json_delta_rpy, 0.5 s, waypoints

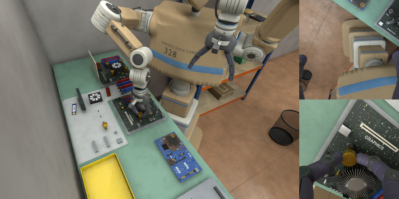R 365 -90 65, 0 1 -100, -6 -100 -1, 16, tips 0 -16 144, 0 17 145. L 279 154 352, 0 0 -100, 0 -100 0, 126, tips 0 75 146, 0 -74 147. Base. Camera 846 180 719, -64 -30 -71, -45 89 3

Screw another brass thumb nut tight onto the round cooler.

{"right": {"position": {"x": -1.1, "y": -0.1, "z": 0.6}, "rotation": {"roll": -0.2, "pitch": 0.5, "yaw": -68.5}, "grip": 0.01, "thumb": {"thumb_x": 0.0, "thumb_y": 38.5, "thumb_z": -27.0}, "index": {"index_x": 0.0, "index_y": -54.0, "index_z": -46.9}}, "left": {"position": {"x": -0.2, "y": -0.3, "z": 0.1}}}
